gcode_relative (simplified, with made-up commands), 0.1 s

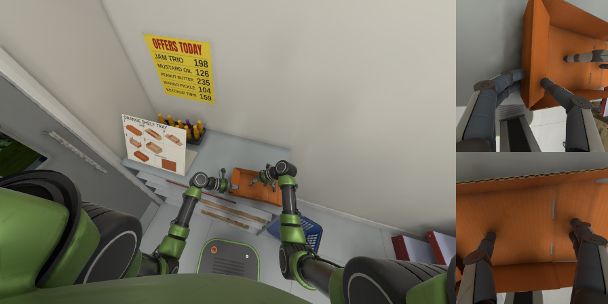R 482 -129 21, 0 -2 -100, -4 -100 2, 122, tips 0 -70 148, 12 69 149, -12 69 148. L 440 47 43, 33 -35 -88, -9 -93 35, 28, tips 0 22 145, 12 -19 147, -12 -27 147. Base. Camera 105 12 861, 57 9 -82, 16 -99 0

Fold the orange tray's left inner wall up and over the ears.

T1 G91 G1 X0.0 Y0.0 Z0.0 A0.0 B0.0 C0.0 S126.1
T1 M100 (thumb) 0.0 -3.7 -1.6
T1 M100 (index) 0.0 2.4 -0.5
T1 M100 (middle) 0.0 1.9 -0.6
T2 G91 G1 X-0.3 Y0.0 Z0.2 A0.0 B0.0 C0.0 S10.2
T2 M100 (thumb) 0.0 -1.7 -0.5
T2 M100 (index) 0.0 1.3 0.0
T2 M100 (middle) 0.0 1.7 0.1
